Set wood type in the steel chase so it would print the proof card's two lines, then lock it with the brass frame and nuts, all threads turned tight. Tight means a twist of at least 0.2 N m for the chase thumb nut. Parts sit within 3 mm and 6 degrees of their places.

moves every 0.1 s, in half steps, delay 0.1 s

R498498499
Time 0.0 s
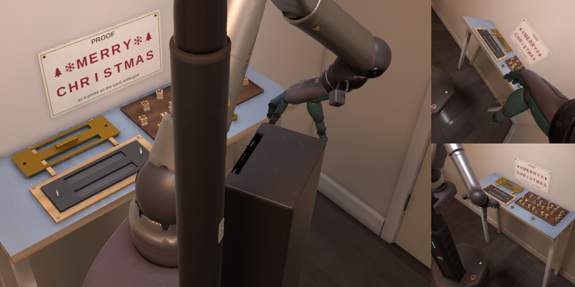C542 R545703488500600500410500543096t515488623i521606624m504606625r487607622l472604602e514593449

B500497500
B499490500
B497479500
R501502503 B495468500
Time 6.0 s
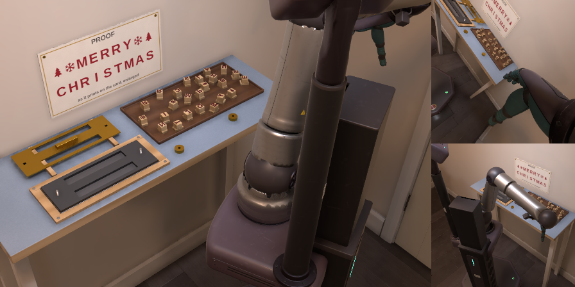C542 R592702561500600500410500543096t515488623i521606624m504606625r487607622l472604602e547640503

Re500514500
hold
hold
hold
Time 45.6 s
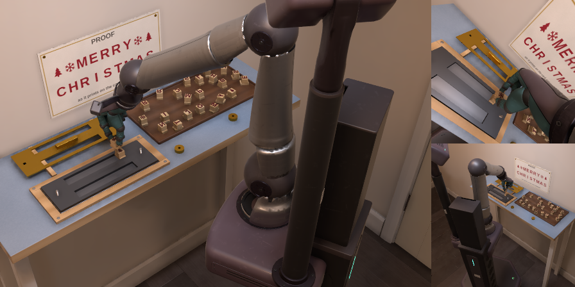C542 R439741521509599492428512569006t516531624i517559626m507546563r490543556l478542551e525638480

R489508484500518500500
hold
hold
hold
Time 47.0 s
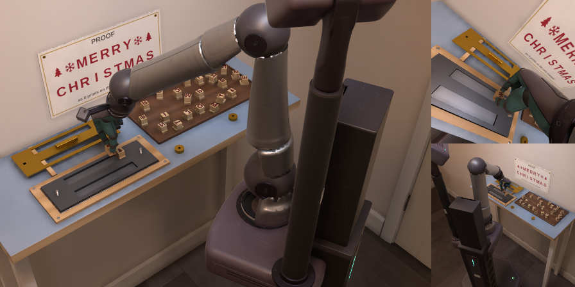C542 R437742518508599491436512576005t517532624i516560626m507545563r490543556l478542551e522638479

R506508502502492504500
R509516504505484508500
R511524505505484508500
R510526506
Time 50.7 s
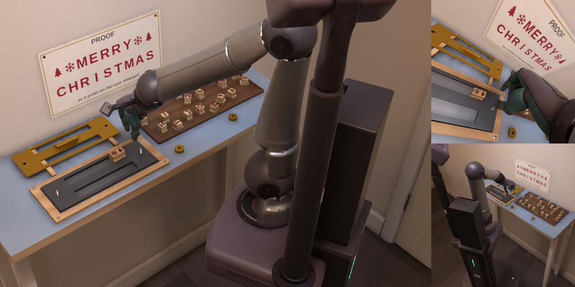C542 R451739529498600503452497587012t515528624i515567625m506543574r490541566l479539560e534637476

R620500601498578499500
R622500602498578499500
R622502602498578499500
R622506602498580499500
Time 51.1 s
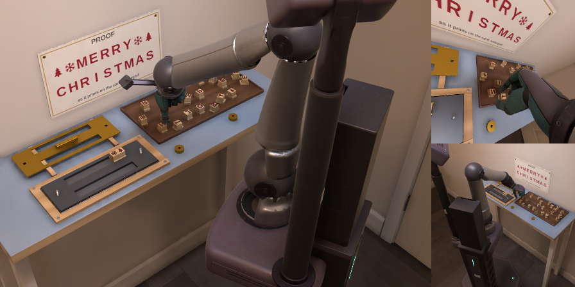C542 R472739547499600501496499600013t515528624i515567625m506544574r490541566l479539560e535637476

R620514598498578499500
R613522594498572499500
R595526578498560499500
R567522555500542500500
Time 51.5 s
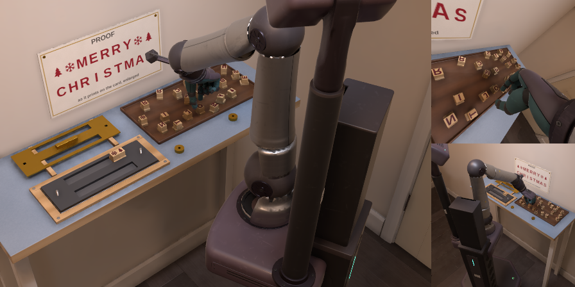C542 R492741564500600500541500591013t515528624i515567625m506544574r490541566l479539560e526638479

R537516531500524500500
hold
R505502503
hold
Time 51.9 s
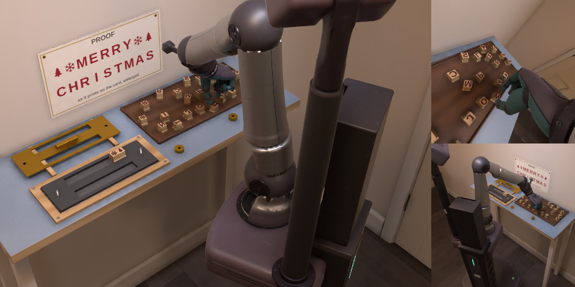C542 R501744571499600499558501582013t515528624i515567625m506544574r490541566l479539560e519639484

hold
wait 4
R501510498501502498500
R503520499
R503530499
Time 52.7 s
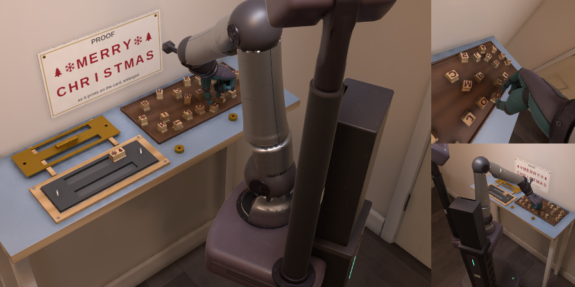C542 R501744571500600500558500581013t515528624i515567625m506544574r490541566l479539560e518639484

R502532501
R503528499
R503518499t500505500i500495500
R503510499
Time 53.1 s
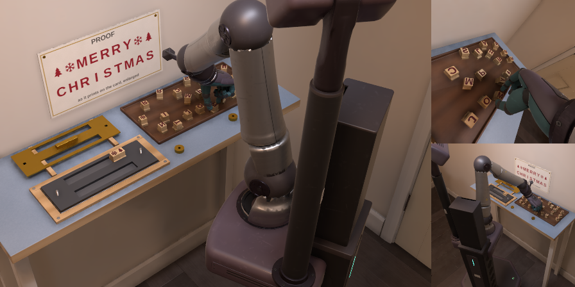C542 R501750571500600500559500581013t515528624i515567625m506544574r490541566l479539560e514640486

Rt499505500i500495500
Rt500505500i501495500
Rt500503499i500496499
Rt501509497i501491497m500500497r500500498l500500498
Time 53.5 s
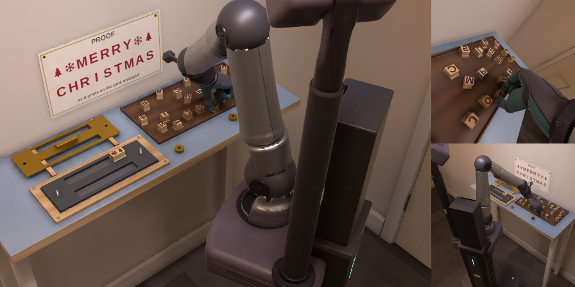C542 R501751571500600500559500581006t515532625i516562626m506544575r490541566l479539560e513640487

Rt501515494i502485494r500500497
Rt502516495m500500497l501500497
Rt502516495i503485495m500500497r500500497
Rm500500497r500500497l501501497
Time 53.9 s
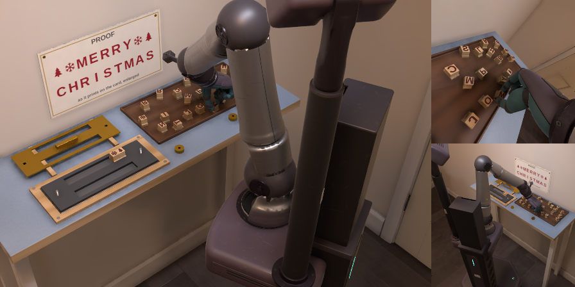C542 R501751571500600500559500581005t515533624i516560625m506544571r490541563l479539557e513640487

Rm500500497r500500497
Rm500500497r500500497l500500498
R500498500m500500497r500500497l500500498
R500492500
